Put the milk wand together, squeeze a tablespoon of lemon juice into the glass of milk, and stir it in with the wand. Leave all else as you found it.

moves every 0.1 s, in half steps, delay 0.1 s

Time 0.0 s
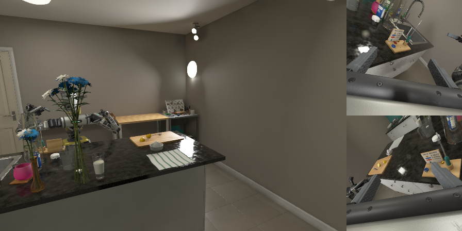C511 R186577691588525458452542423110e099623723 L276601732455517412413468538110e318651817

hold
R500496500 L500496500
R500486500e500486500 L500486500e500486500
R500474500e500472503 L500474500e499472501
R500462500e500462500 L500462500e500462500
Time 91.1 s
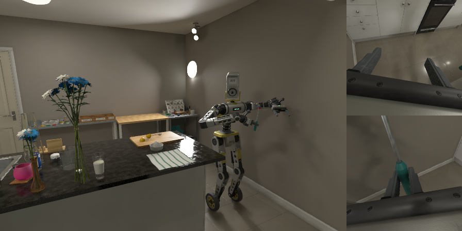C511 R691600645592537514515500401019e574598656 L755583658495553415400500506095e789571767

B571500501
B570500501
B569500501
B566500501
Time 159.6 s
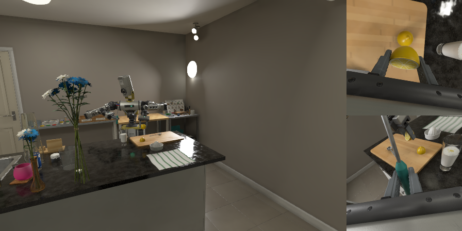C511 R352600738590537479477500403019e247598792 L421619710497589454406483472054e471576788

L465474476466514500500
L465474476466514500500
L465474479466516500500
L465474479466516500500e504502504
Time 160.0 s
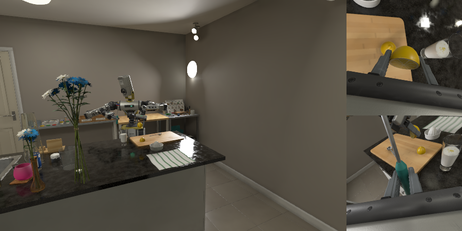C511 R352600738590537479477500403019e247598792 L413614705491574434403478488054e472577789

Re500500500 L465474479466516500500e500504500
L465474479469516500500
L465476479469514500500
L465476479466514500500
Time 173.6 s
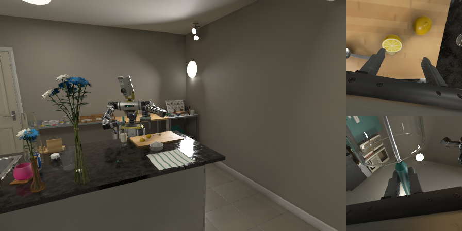C511 R384596680594476477524500597019e310603761 L424623720500596471404491472079e468595788

R482500499 L463470500473526499500
R483500506 L462472502473526499500
R492500514 L462472502473524499500
R500502517 L463472503475524500500
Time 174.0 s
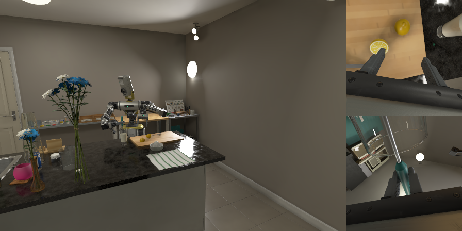C511 R381596680594476477524500597019e307605761 L417617720495589454401489491079e469595790

R507500516 L463474503473526499500
R513500510 L462474502472526500500
R518500504 L462476502472526500500
R517500494 L463476503473524499500
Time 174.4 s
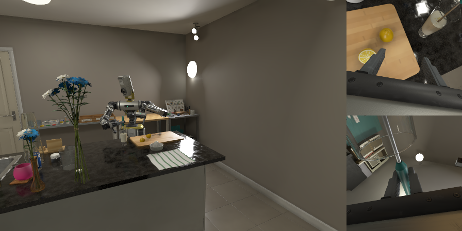C511 R383596683594476477524500597019e304608763 L408611720485577439401490512079e471595792

R510498484 L462476504473524499500
R501498482 L460478503473526499500
R493498484 L462480504475524500500
R486500492 L470484504480518500500
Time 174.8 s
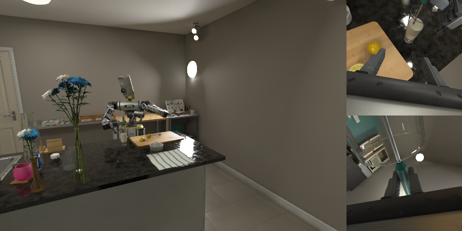C511 R384596680594476477524500597019e309605761 L400606721473564428405497532079e472597794

R482500499 L480488503486514500500
R483500506 L490494501492508500500
R490500513
R499502518
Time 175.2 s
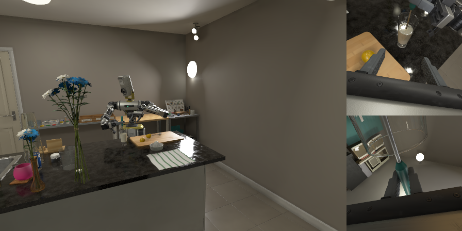C511 R381596681594476477524500597019e307605761 L396604722467557425409500541079e473598795

R509500517
R516500510
R518498501 L500500500
R516500493
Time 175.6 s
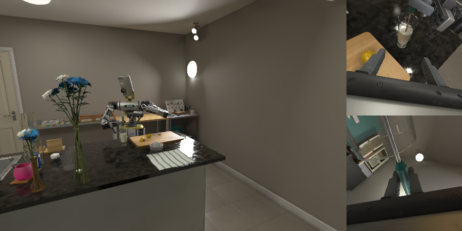C511 R383596683594476477524500597019e304608763 L396604722467557425409500540079e473598796

R508500486
R500498483
R493498484
R487500490
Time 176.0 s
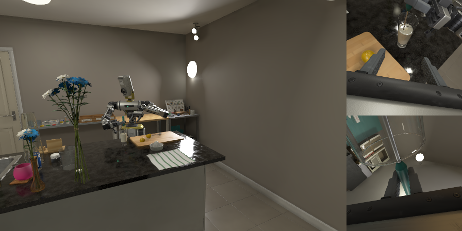C511 R384596680594476477524500597019e310604761 L396604722467557425409500540079e473598795

R483500497
R483500506
R489500514
R499500518
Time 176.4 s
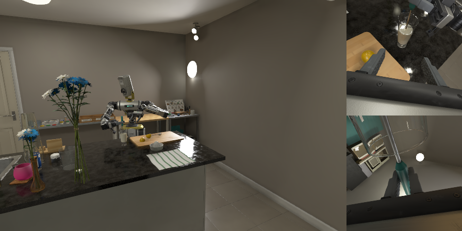C511 R381596681594476477524500597019e306606762 L396604722467557425409500540079e473598795

R509500517
R514500511
R517500503
R517500491
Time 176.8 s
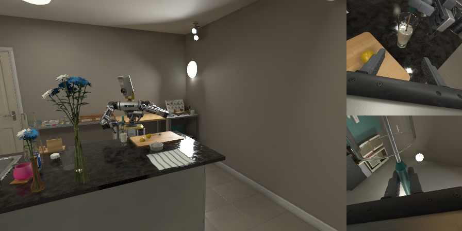C511 R383596683594476477524500597019e305608763 L396604722467557425409500540079e473598795

R511498486
R500498483
R491500483
R487500490
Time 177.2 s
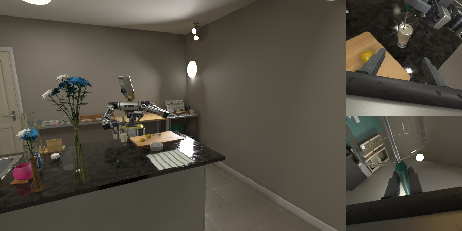C511 R384596680594476477524500597019e309605761 L396604722467557425409500540079e473598795

R483500500
R483500509
R489500514
R500500517
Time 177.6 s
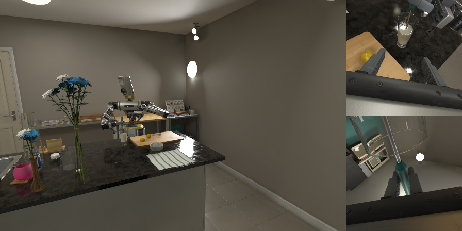C511 R381596681594476477524500597019e306606762 L396604722467557425409500541079e473598795

R509500517
R514500508
R518500501
R516498493
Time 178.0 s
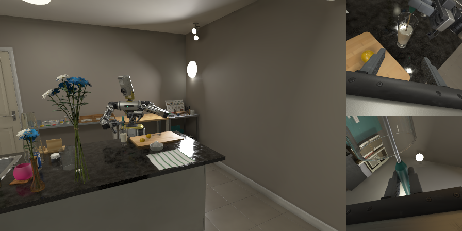C511 R384596683594476477524500597019e305608763 L396604722467557425409500540079e473598795

R510500487
R504498490
hold
R500500500
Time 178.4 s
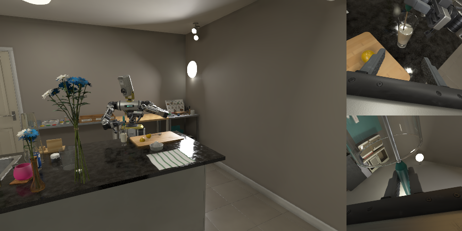C511 R385596681594476477524500597019e308605762 L396604722467557425409500540079e473598795

hold
R500500497
R494500492
R491498489
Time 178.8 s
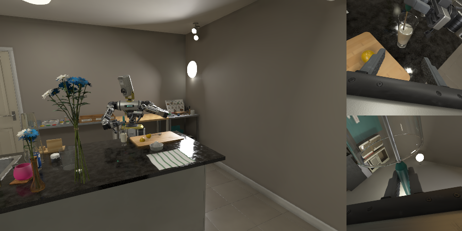C511 R385596681594476477524500597019e309605762 L396604722467557425409500540079e473598795

R486500492
R484500499
R483500506
R489500514
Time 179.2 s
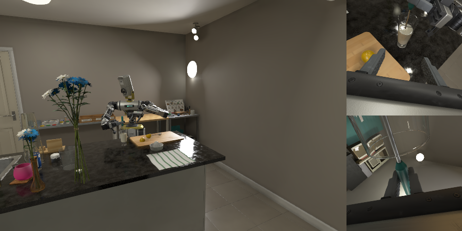C511 R382596680594476477524500597019e309603761 L396604722467557425409500540079e473598795

R499502518
R509500517
R516500510
R518498501
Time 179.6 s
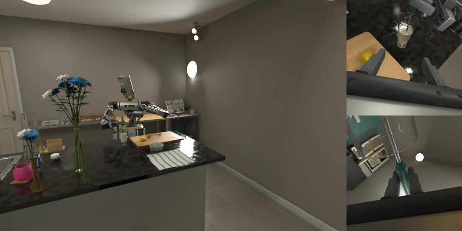C511 R382596683594476477524500597019e304608763 L396604722467557425409500540079e473598795

R516500493
R508500486
R500498483
R493498484
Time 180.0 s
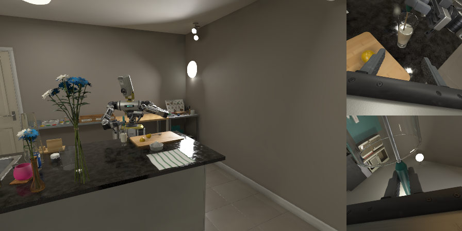C511 R385596681594476477524500597019e308606762 L396604722467557425409500540079e473598795

R487500490
R484500499
R483500506
R489500514
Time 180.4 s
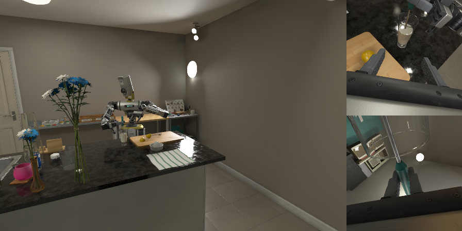C511 R381596680594476477524500597019e308604761 L396604722467557425409500540079e473598795

R499500518
R509500517
R516500510
R517500503
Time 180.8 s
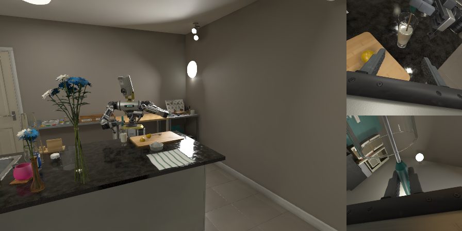C511 R383596683594476477524500597019e304608763 L396604722467557425409500540079e473598795

R516500493
R510500484
R501498482
R493498484
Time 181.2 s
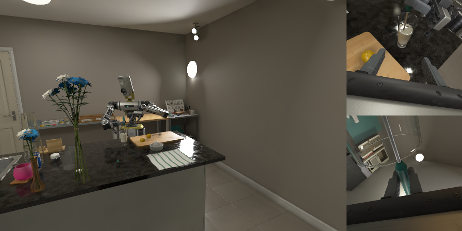C511 R385596681594476477524500597019e308606762 L396604722467557425409500540079e473598795

R486498492
R482500499
R483500506
R490500516
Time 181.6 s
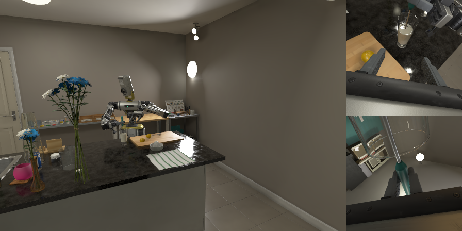C511 R381596680594476477524500597019e307604761 L396604722467557425409500540079e473598795

R499500518
R507500516
R516500510 L500500500
R517500503
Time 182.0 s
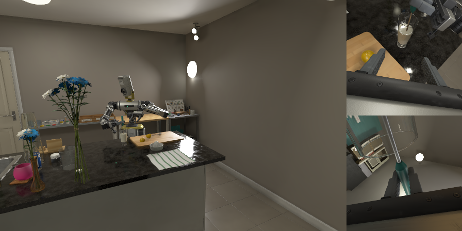C511 R382596683594476477524500597019e304608763 L396604722467557425409500540079e473598795

R513500493
R504500487
R499500490
hold
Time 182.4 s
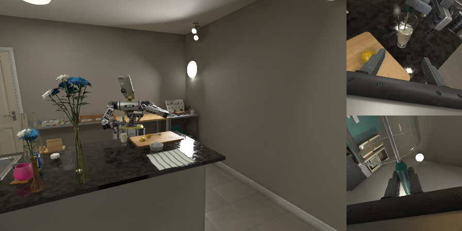C511 R384596682594476477524500597019e307606762 L396604722467557425409500540079e473598795

hold
hold
R497488500 L500500500500500500516
R492474500
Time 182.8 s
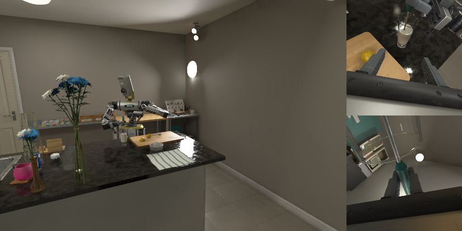C511 R384595681594476477524500597019e307606762 L396604722467557425409500540083e473598795

R494452500
R499438501
R500430500
R500430500
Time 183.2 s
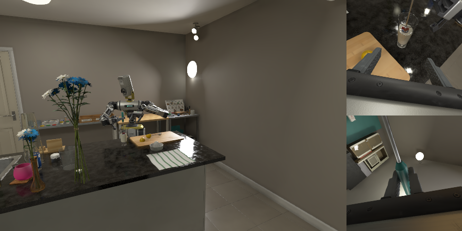C511 R383585682594476477524500597019e304603761 L396604722467557425409500540095e473598795

R500430500
R500432500
R500438503
R496446507
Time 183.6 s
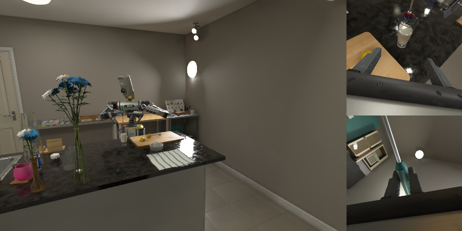C511 R383568682594476477524500597019e301595758 L396604722467557425409500540095e473598795

R486464523
R476482541
R471496555
R468502561499500501500
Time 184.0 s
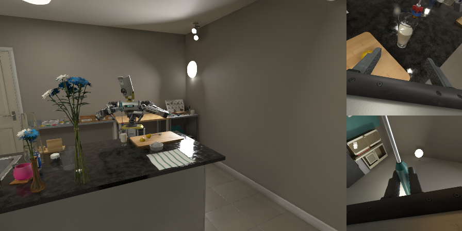C511 R378563690594476476524500597019e290597761 L396604722467557425409500541095e473598795

R469512562494498506500
R471520561492498511500
R472534560486498520500e439508530
R472546560482496527500
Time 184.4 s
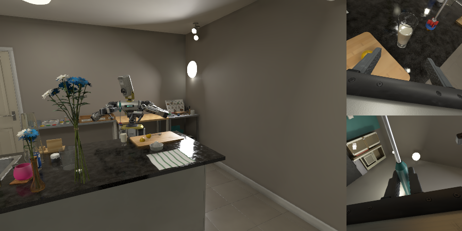C511 R372566701596481477524506597019e278600766 L396604722467557425409500541095e473598795

R471552558482496530500
R472552557480496531500
R472552557480496531500
R471552555479498530500
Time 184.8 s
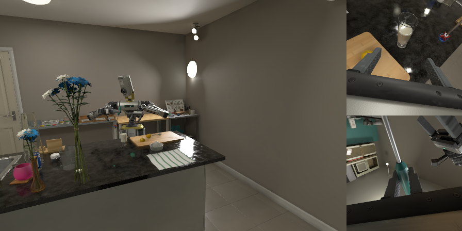C511 R366578714598500481518525595019e265599773 L396604722467557425409500540095e473598795

R471552555479498530500
R471552555482496530500
R469552554482496530500
R468552555480496531500
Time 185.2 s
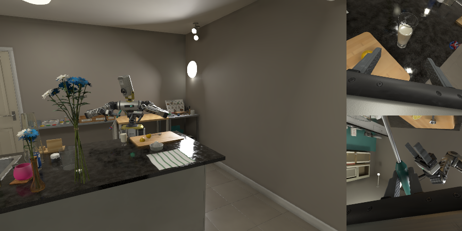C511 R359589726596519482509542590019e254595781 L396604722467557425409500541095e473598795

R468552555480498531500
R472548551476496530500
R483528531453484524500
R494510509429472523500
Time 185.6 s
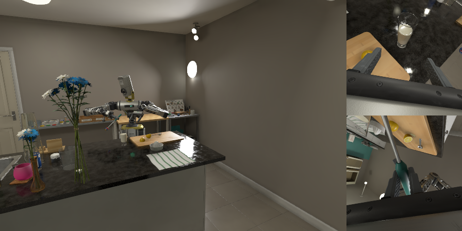C511 R352600738591537479491565575019e244590792 L396604722467557425409500540095e473598795

R500502500419466522500
R501498501418464520500 L499500499
R500498500415466520500 L496502490
R499500499415466520500 L490508479
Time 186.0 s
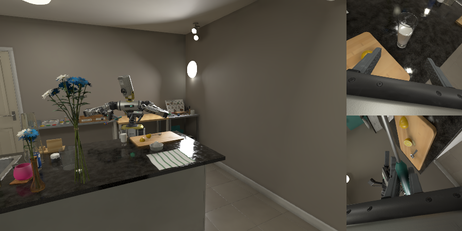C511 R352600738590538479468591527019e245592791 L396604721467557425409500540095e473598795

R500500500417466519500 L486512466
R501500499415466520500 L481512459
R500500500415464520500 L480514455
R500500500417464522500 L480514458
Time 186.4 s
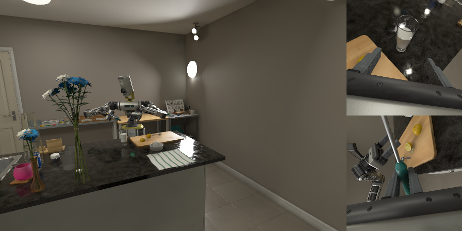C511 R352600738590537479457580458019e246595792 L392606714467557425409500541095e469600791

R500500500415466520500 L484510468
R500498500415466520500 L490506479
R501500501417464522500 L494502489
R500500500422468519500
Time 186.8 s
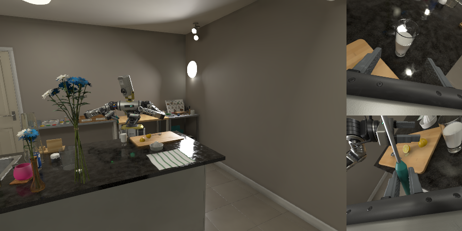C511 R352600738590538479469522407019e247598791 L389608707467557425409500540095e463601787

R500500500452480512500
R500500500483492503500 L501500501
hold
hold
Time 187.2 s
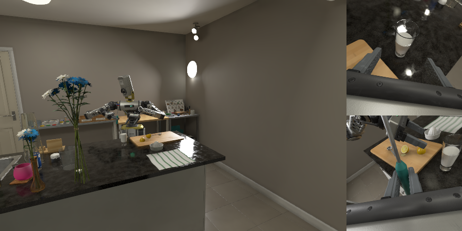C511 R352600738591537479478500403019e247599792 L389608707467557425409500540095e463601787

L510504501506494500496
L521506504513488501500
L533508507518482501496
L540512508523478500500
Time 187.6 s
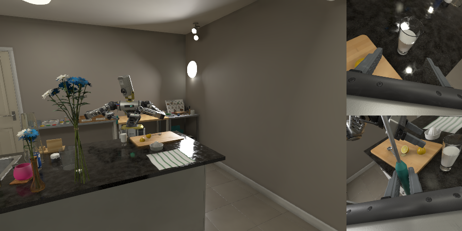C511 R352600738591537479478500403019e247599792 L392609708471562427406497535086e463601787

L541514510525478500496
L541514510527478501500
L541514510525476503496
L541514510524476501500
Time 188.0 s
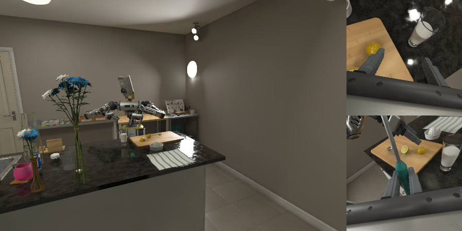C511 R352600738591537479478500403019e247599792 L402612710482575436402491517078e464599786

L541516510525478500500
L541516510525478500500
L540516511524476501500
L541518513524476501500
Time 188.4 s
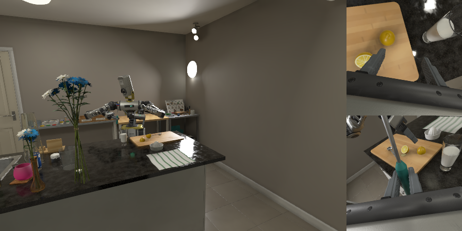C511 R352600738591537479478500403019e247599792 L412616712492587451401488495079e464596785

L541518513525478500500
L540520511525478500500
L540520511524478501500
L540520511524476501500
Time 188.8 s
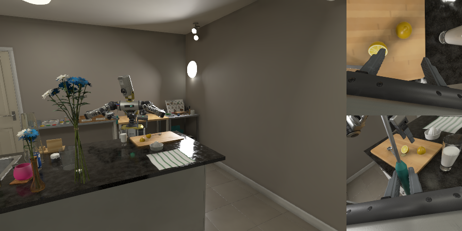C511 R352600738591537479478500403019e247599792 L419620715498594465403490478079e464595785

L540522511527476501500
L538522513527478501500e499490496
L537522514524478501500e503486497
L537520514523478500500e506478497
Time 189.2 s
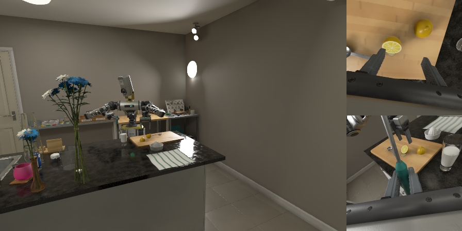C511 R352600738591537479478500403019e247599792 L429625718501599486410495457079e464593784

L530518510520482500500e503482497
L520510506513488501500e500490497
L508506503506494500500e501496501
hold
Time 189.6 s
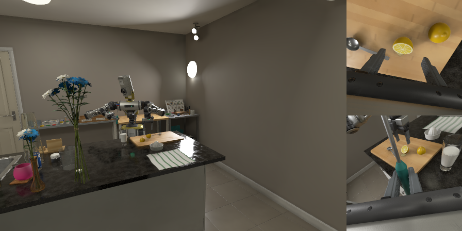C511 R352600738591537479478500403019e247599792 L434628720502600497414500448079e464591784

L500500500
hold
L500502500
L500514500500502500500
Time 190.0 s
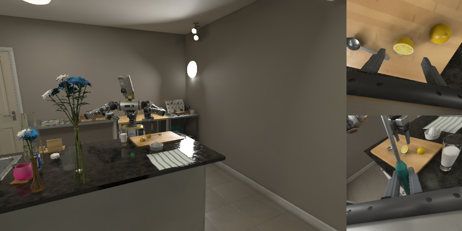C511 R352600738591537479478500403019e247599792 L434628720502600497415500448079e464591784

L501528499
L501542499500504500500
L503548500
L501546501500502500500
